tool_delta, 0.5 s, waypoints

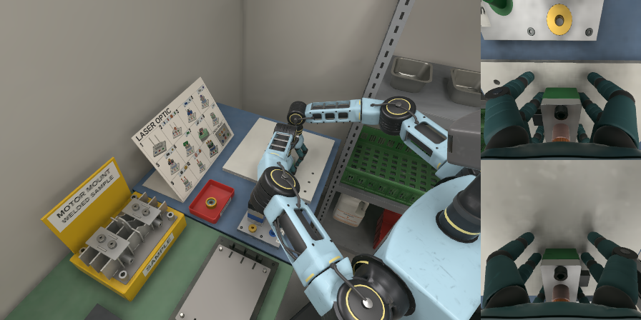R 202 804 786, 0 100 0, 89 0 -45, 78, tips 19 -47 131, 19 47 131, -19 41 131, -19 -40 131. L 147 804 676, 1 100 1, -89 0 45, 77, tips 18 47 131, 19 -47 131, -19 -33 132, -19 34 132. Base. Camera 825, 0 72 69, 100 0 0

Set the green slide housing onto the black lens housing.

R501500486500500500501t500500499i500500500m500469496r500530496 L500500486500500500501t500501501i500500500m500523495r500477495 B500500500
